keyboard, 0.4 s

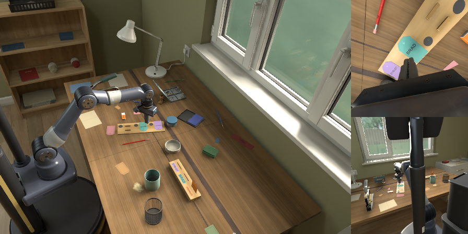R -116 1133 1233, -1 100 -1, -90 0 44, 2. Base. Camera 1929, 4 66 75, 100 -5 0

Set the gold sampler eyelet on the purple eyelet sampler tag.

> d38 w20 q21 z3
